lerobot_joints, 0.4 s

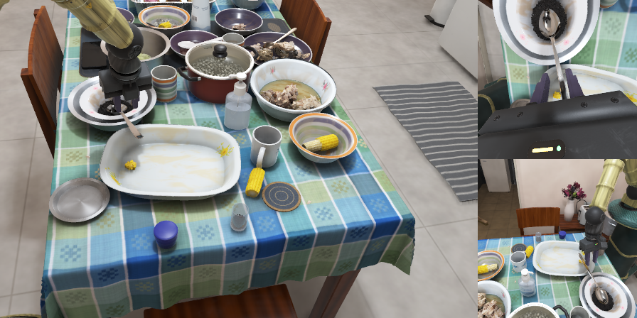R joints -23 46 18 100 6 30 106, 464 359 886, -7 29 -96, 97 25 0, 32. Torso joints 669. Camera 488 -512 1549, 22 68 -70, 97 -23 8
{"j1.pos": -22.8, "j2.pos": 46.0, "j3.pos": 18.3, "j4.pos": 99.5, "j5.pos": 5.8, "j6.pos": 29.7, "j7.pos": 105.9, "grip.pos": 29, "t1.pos": 668.7}

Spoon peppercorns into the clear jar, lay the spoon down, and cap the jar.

{"j1.pos": -23.0, "j2.pos": 48.0, "j3.pos": 18.1, "j4.pos": 99.4, "j5.pos": 5.6, "j6.pos": 28.0, "j7.pos": 105.1, "grip.pos": 26, "t1.pos": 668.7}
